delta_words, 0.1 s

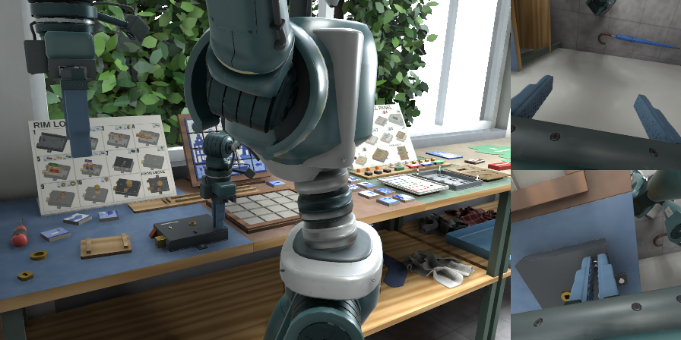R -89 408 1024, -1 100 1, 50 1 -86, 8. L -217 93 507, 1 100 0, 43 0 -90, 110. Base. Camera 452, 0 25 97, 100 -2 0

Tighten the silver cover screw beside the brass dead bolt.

R left 1 near 1 cw 10 close 8 L right 0 B500500500
